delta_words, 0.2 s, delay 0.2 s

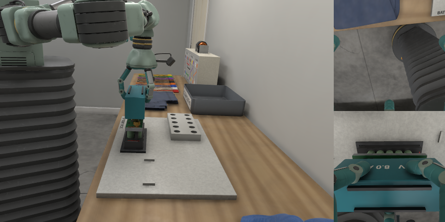R -72 207 797, 0 100 0, -46 0 -89, 67, tips 0 -39 146, 33 16 145, -42 24 147. L -212 48 1218, 0 100 0, 47 0 -88, 142, tips 0 82 147, 71 -41 147, -71 -41 147. Base. Camera 379, 2 30 95, 100 -6 0

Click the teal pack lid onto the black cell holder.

R left 1 down 12 away 1 close 15t500508498i489501498m518487496 L right 0 tipaway 0 B500500500
